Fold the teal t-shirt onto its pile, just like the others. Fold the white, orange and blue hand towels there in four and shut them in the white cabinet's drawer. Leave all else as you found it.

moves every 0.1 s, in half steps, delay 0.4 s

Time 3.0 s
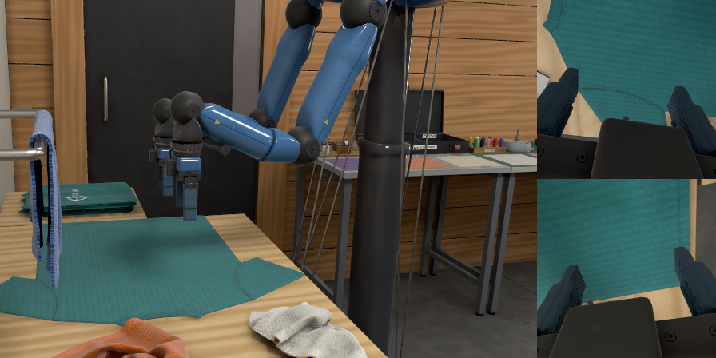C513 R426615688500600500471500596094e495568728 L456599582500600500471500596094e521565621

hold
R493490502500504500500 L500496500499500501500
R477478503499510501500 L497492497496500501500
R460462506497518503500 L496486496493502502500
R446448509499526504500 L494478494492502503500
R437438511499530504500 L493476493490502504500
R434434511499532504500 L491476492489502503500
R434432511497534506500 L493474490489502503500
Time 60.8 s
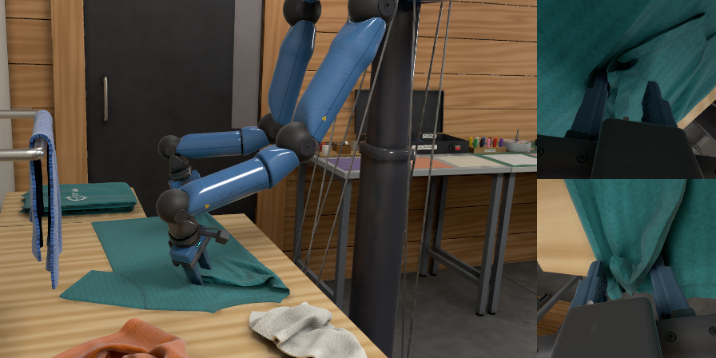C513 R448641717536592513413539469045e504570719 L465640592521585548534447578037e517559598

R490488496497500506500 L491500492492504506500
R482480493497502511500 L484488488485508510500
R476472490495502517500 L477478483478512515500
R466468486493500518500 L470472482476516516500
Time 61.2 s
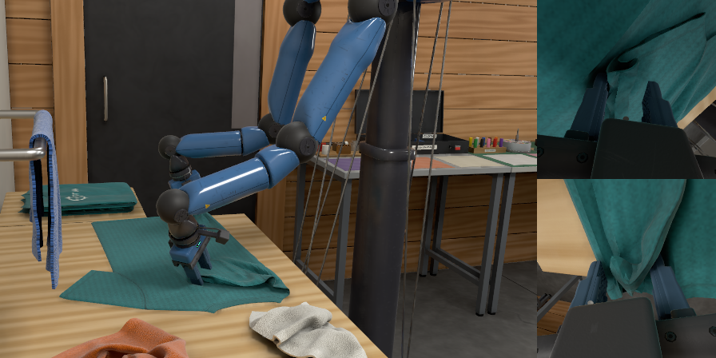C513 R447640717536593512413538469045e504570719 L465640591521586547535449578038e517560599

R453470485495500517500 L466470484479520516500
R440474481495500517500 L459472482482524516500
R432478478495500514500 L454476481483526514500
R427480477495500514500 L453476482483526512500
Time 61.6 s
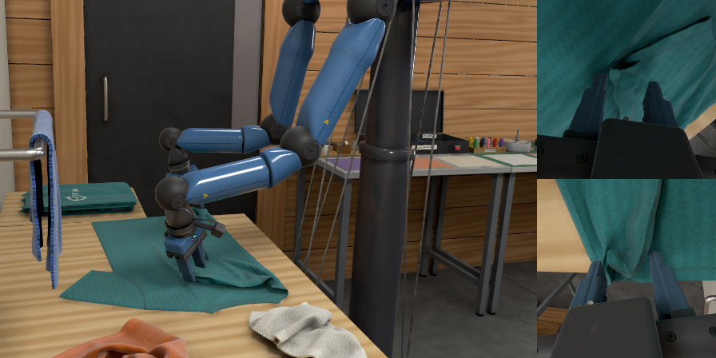C513 R442635715525596509409527468045e506571720 L460636588516593532546464581039e520562602

R429478476495500514500 L454474484483526512500
R430476477495500514500 L454474484485526513500
R432476478495500514500 L454474484485526513500
R437480481496500513500 L462476485485522513500
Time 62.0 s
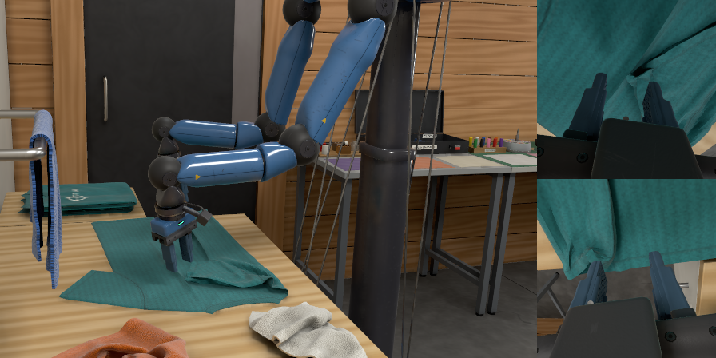C513 R429630711515599505407516467045e501569719 L451631584510598519562479575039e519562604

R452484484497500511500 L469482489487518510500
R469490489 L479488493492512506500
hold
hold
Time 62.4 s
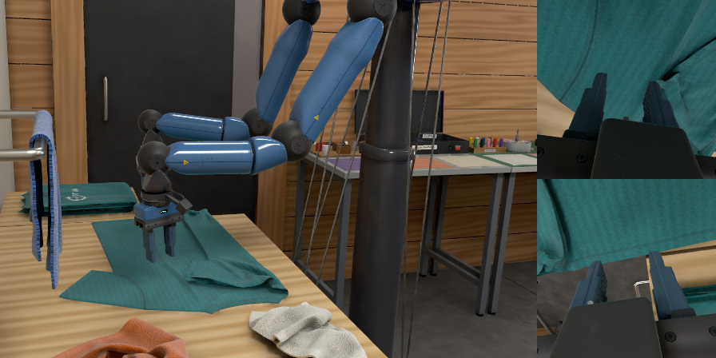C513 R414625706505600501406505467045e491567717 L441625581504600505577494563039e514559604

hold
hold
hold
B500500499
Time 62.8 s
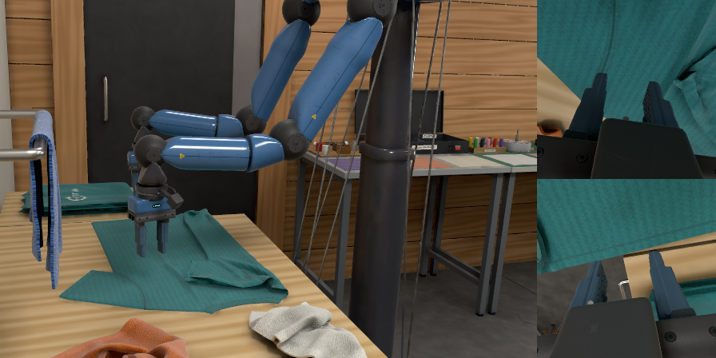C513 R408624704501600500406501467045e487565716 L437623579500600500582500558039e513559605

B503503489
B507508472
L499500499 B511513456
R497500497 B513514451
R497500497 B512513456
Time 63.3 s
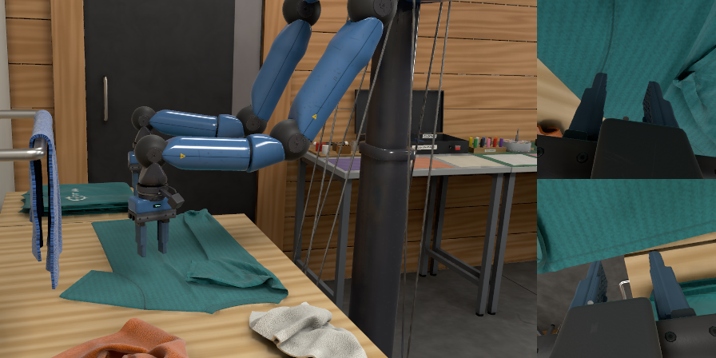C513 R408624704501600500406501467045e487565716 L437623580500600500582500557039e512559605

B508509470
B503503487
R504498504499500501500
hold
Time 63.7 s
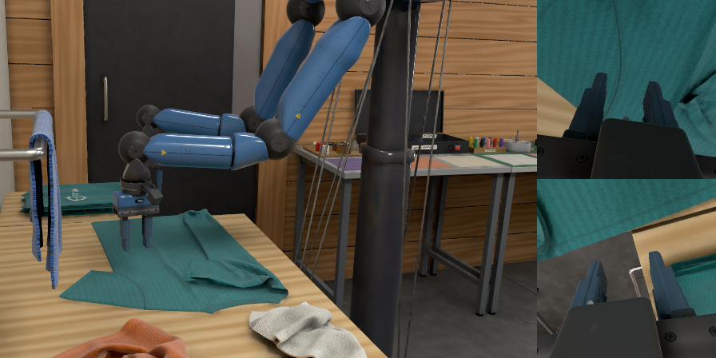C513 R410623717501600500402501480045e490565719 L422623590500600500589500546039e499559605

R504498501
hold
hold
hold
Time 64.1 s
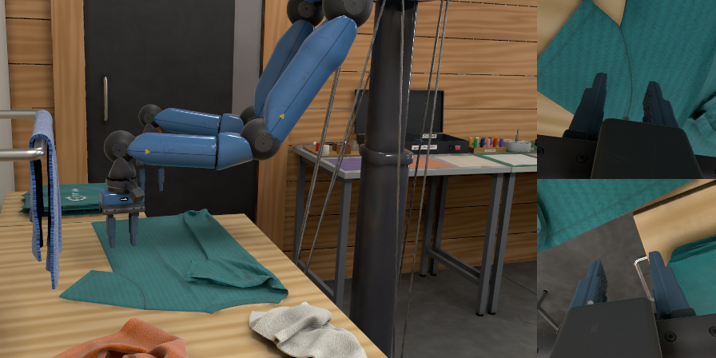C513 R410624721501600500401501484045e490565719 L418624593500600500590500543039e497559605

hold
hold
R499500499 L501498499
R486504480500494500500 L497504483
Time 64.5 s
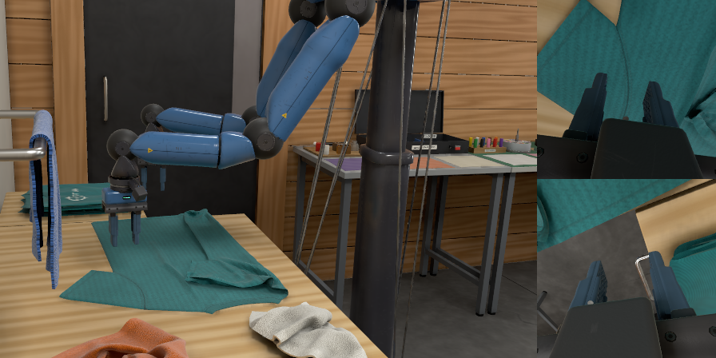C513 R411624721500600500401500484045e491565720 L419623593500600500590500543039e497559606

R471510461500488500500 L492510465500502500500
R460514447500486500500 L488516452
R452518440500484500500 L486518448500504500500
R451518439499482501500 L488516446
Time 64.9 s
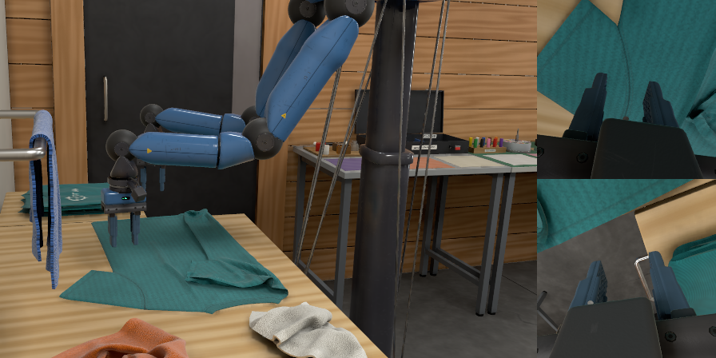C513 R410624720500600500401500483045e489564719 L418623593500600500590500543039e497558605

R454516441500482503500 L488514449500502500500
R460514447501484501500 L491512455500502500500
R465512455500488500500 L492510462
R481506473499494501500 L495506479499502501500
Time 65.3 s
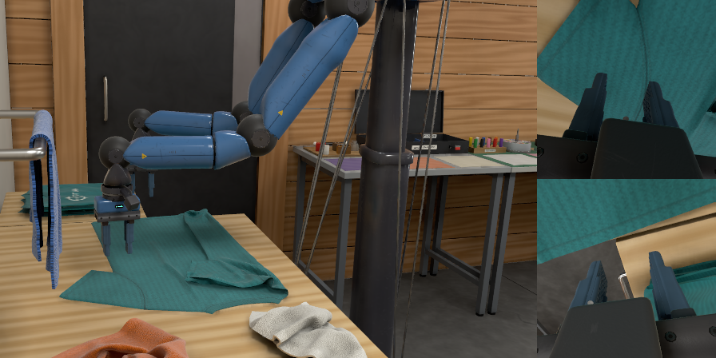C513 R401628708501600500404501471045e478559714 L416627582500600500591500541039e492555600

R494500492 L498500493
hold
L501498501500500500500
hold
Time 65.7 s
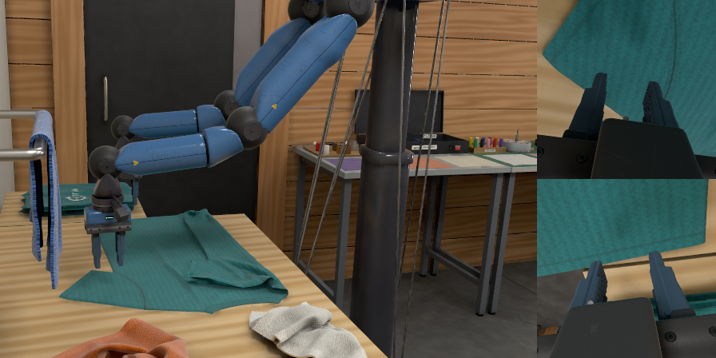C513 R393631697500600500408500461045e469552710 L414630573500600500592500540039e488551595

hold
hold
hold
Re501508501 L500498500e503510500
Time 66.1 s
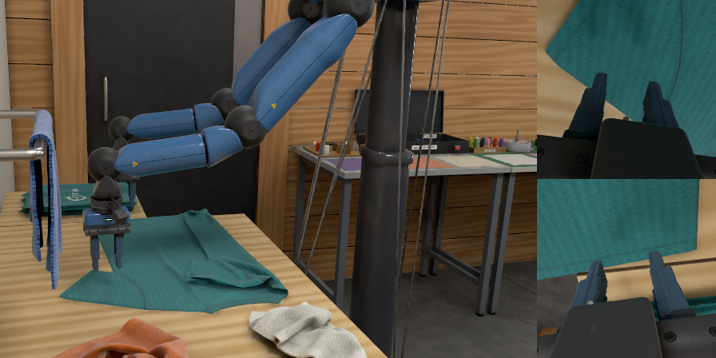C513 R392631697500600500408500461045e469552710 L414630572500600500592500539039e488551595

R501498501e503516500 Le504518501
Re504522501 L501498501e506524503
Re504526501 Le506528503
R500498500e504532501 L500498500e507532501
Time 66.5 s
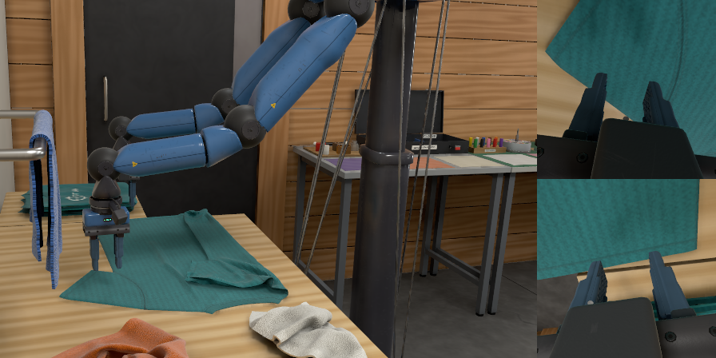C513 R392631697500600500408500461045e469552710 L414630572500600500592500539039e488551595

Re504536501 Le504536501
Re503538500 Le504538501
Re503540500 Le504540501
Re503540500 Le503542500
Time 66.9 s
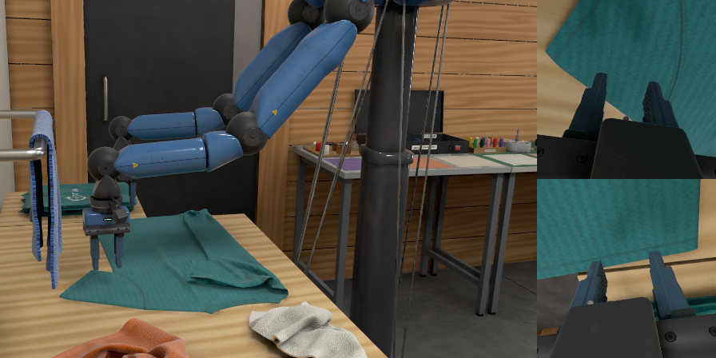C513 R393631697500600500408500461045e470557710 L414630572500600500592500539039e489556596

Re500540500 Le500540500
Re500538500 Le500540500
Re497538500 Le499538499
Re497538500 Le499538499
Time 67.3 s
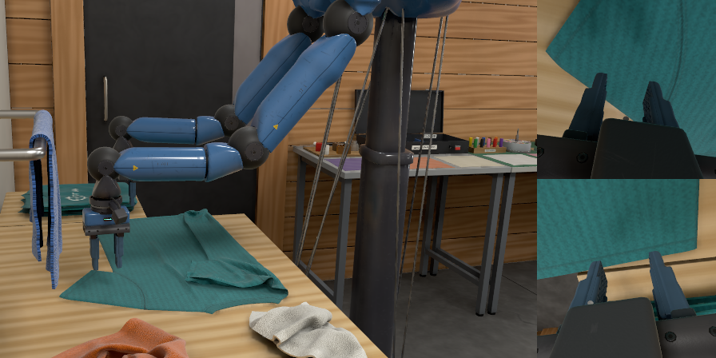C513 R392630697500600500408500461045e471565710 L414630572500600500592500539039e490564596

Re496536499 Le496538499
Re496536499 Le496536499
Re494536500 Le496536499
R500500500e493536499 Le494536497
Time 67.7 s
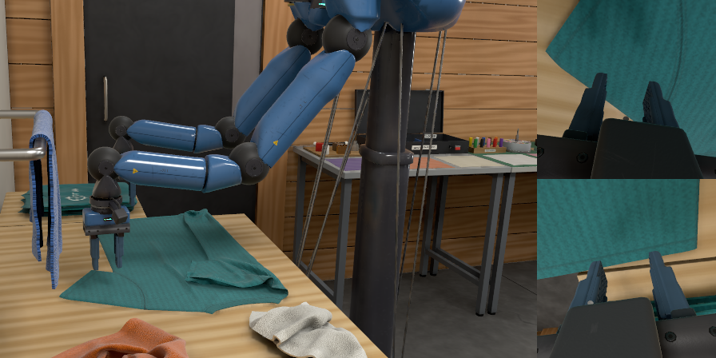C513 R392631697500600500408500461045e472574710 L414630572500600500592500539039e490573596

Re493534499 Le494534497
Re493528499 Le494528497
R500500500e494520500 Le496522499
Re496516499 L500502500e496516499
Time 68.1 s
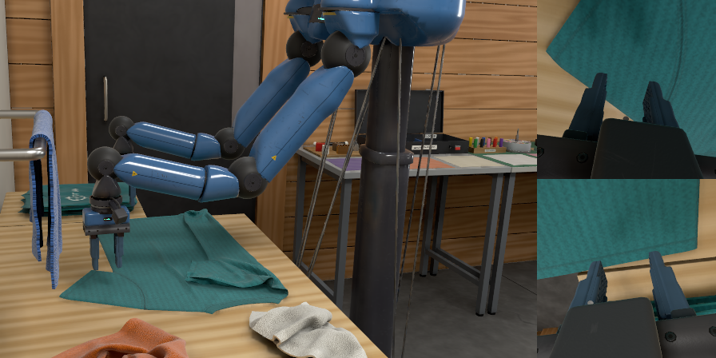C513 R392631697500600500408500461045e471585710 L414630572500600500592500539039e489584596

Le497512500
hold
hold
hold
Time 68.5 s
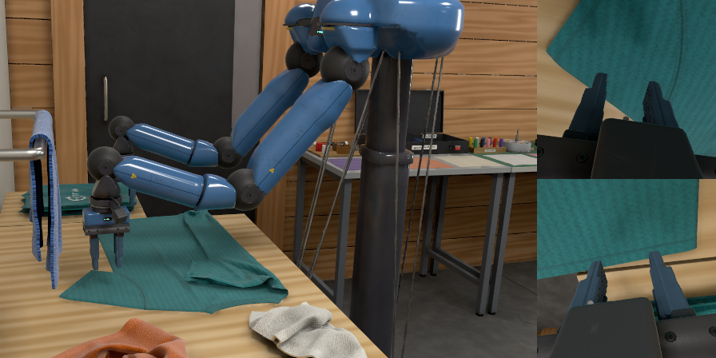C513 R392631697500600500408500461045e469590710 L414630572500600500592500539039e488589596

hold
R477510492 L479510490500500500504
R454520484 L452520481
R445522480 L440524475
R442522480 L439526477
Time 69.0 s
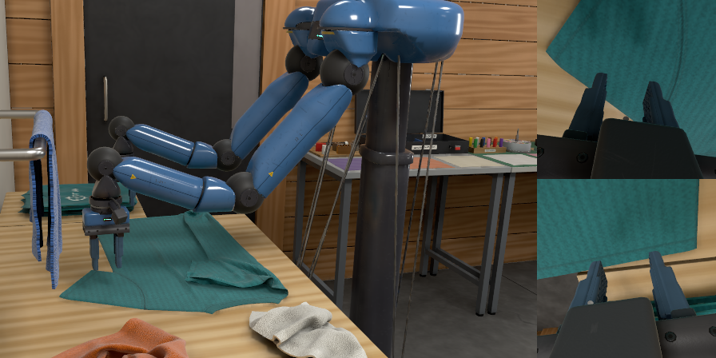C513 R392631697500600500408500461045e469591710 L414630572500600500592500539039e488589595

R446518481 L443522478
R453516485500498500500 L450518480
R470510491 L469510486
R487502496 L489504495
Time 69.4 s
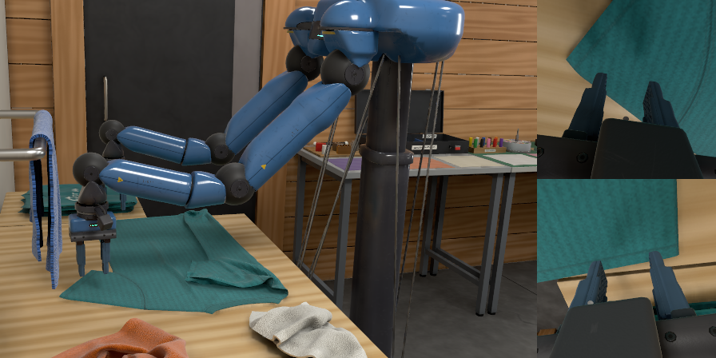C513 R384634694500600500408500461045e462584708 L405633569500600500592500539044e481582593

hold
hold
hold
hold
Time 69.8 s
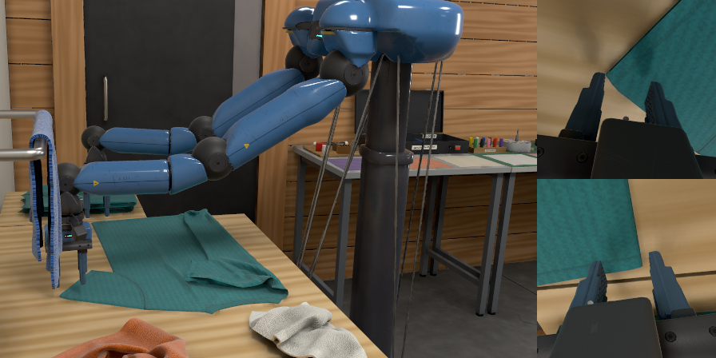C513 R374638690501600500408501460045e452572705 L394638565500600500592500539043e470567589

R506510503500502500492 L504508501501500499493
R511520505 L509518503
R513522507 L509522503
R510518504 L510520504
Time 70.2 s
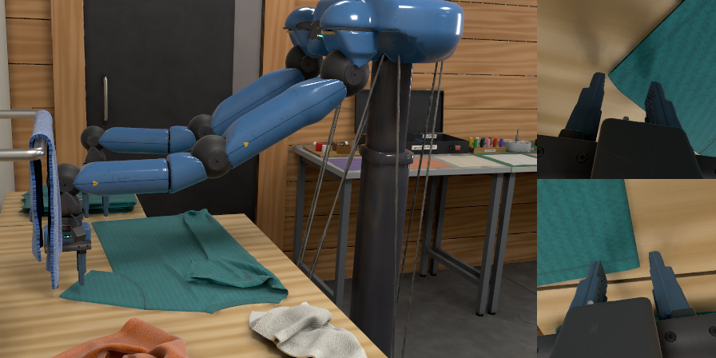C513 R374638690500600500408500460045e452572705 L395638565500600500592500539043e470568589

R509512503 L506510503
hold
hold
hold
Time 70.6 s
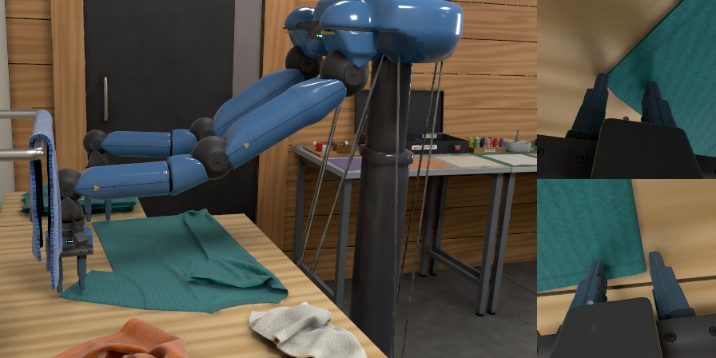C513 R376642691500600500408500461039e454575706 L396642565501600500592499539036e471569589

L501500499
hold
hold
hold
hold
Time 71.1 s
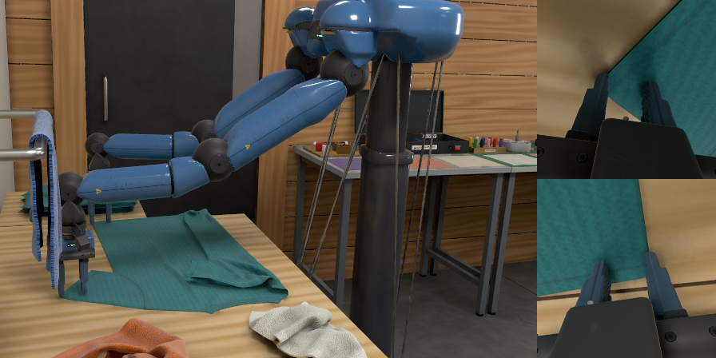C513 R377643692500600500408500461037e455576706 L396643565501600500592499539036e471569589

R500500500 L500502500
R500504500 L500504500
R500506500 L500506500
R500506500 L501506501
R500504500 L501506501
R500504500 L500508500
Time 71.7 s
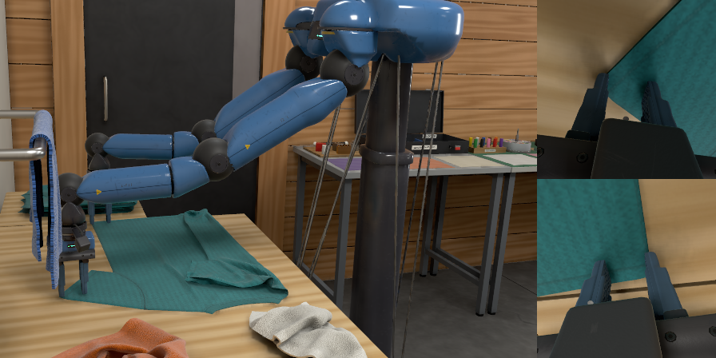C513 R377643692500600500408500461037e455575706 L396643565501600500592499539036e471569589

R500506500 L500510500
R500506500500500500493 L501508501500500500494
hold
R500506500500500500493 L500508500500500500494
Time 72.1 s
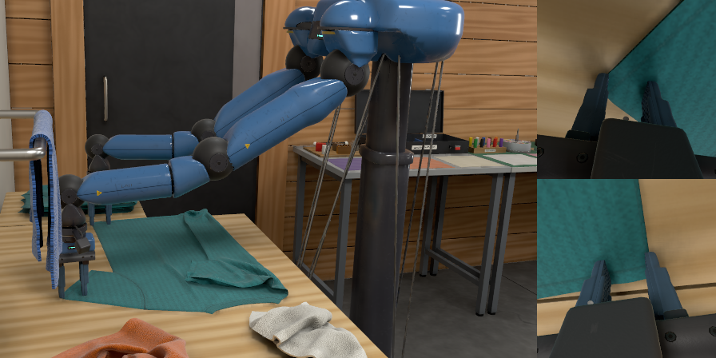C513 R377644692500600500408500461037e454575706 L396644565500600500592500539036e471569589

hold
R500508500
L501510501
R500506500500500500493 L501510501501502499493
